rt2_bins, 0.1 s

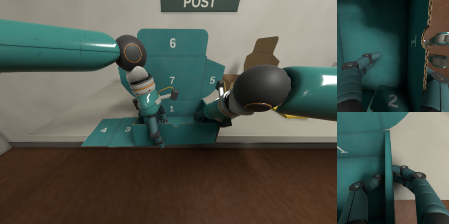R 538 -143 835, 70 1 -71, 3 -100 1, 5, tips 0 -16 142, 12 4 146, -12 7 140. L 481 20 820, 2 -27 -96, -100 2 -3, 75, tips 0 49 145, 12 -34 146, -12 -51 145. Base. Head 0 30. Camera 198 0 1060, 87 0 -50, 0 -100 0

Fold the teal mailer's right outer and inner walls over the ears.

0 128 128 128 128 128 128 255 128 127 129 128 131 130 128 129 129 128 128 129 128 128 129 135 128 127 128 128 128 128 128 129 128 128 128 128 128 128
